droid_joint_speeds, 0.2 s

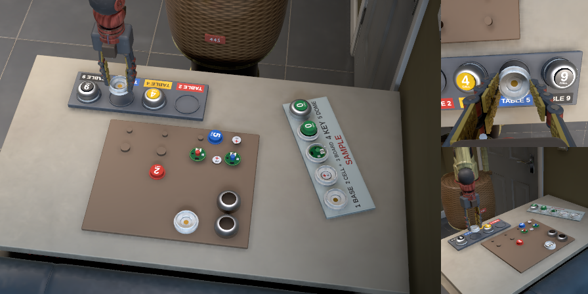R joints 25 11 41 99 0 29 -28, 474 -202 87, 0 0 -100, 6 -100 0, 48. Torso joints 252. Base. Camera 1612 243 1426, -59 -9 -80, -18 98 2

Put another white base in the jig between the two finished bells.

[0.01, 0.02, 0.02, 0.00, 0.00, -0.04, -0.01, 0.69, 0.000, 0.000, 0.000, 0.00]
